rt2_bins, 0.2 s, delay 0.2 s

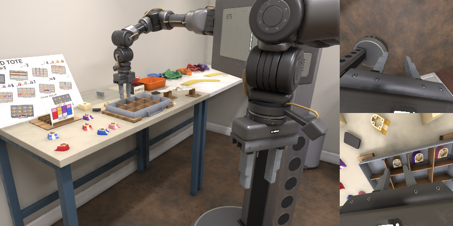R 444 -494 74, 1 0 -100, -82 -57 0, 36. L 349 434 152, 0 0 -100, 100 -1 0, 46. Base. Camera 646 765 425, -32 -89 -33, -94 33 1

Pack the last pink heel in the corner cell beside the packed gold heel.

0 140 159 130 128 128 129 171 128 128 128 128 128 128 149 128 128 128
